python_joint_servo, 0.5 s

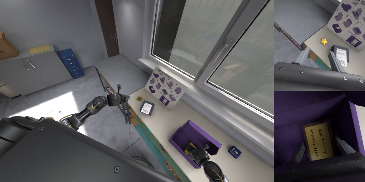R joints -4 30 -31 95 -9 -66 75, 392 -320 18, 32 -17 -93, -47 -88 0, 92. L joints 8 34 -20 118 -29 -67 65, 540 291 257, 73 0 -68, 0 -100 0, 60. Torso joints 930. Base. Camera 123 29 864, 62 24 -74, 36 -93 0
right.servo_j([-0.064, 0.518, -0.549, 1.663, -0.163, -1.157, 1.311])
right.gripper.move(0.092)
left.servo_j([0.146, 0.599, -0.356, 2.063, -0.508, -1.164, 1.133])
left.gripper.move(0.060)
torso.move(0.930)
base.move(0.000, 0.000, 0.000)

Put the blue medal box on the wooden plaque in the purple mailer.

right.servo_j([-0.128, 0.474, -0.361, 1.835, -0.329, -1.302, 1.311])
right.gripper.move(0.089)
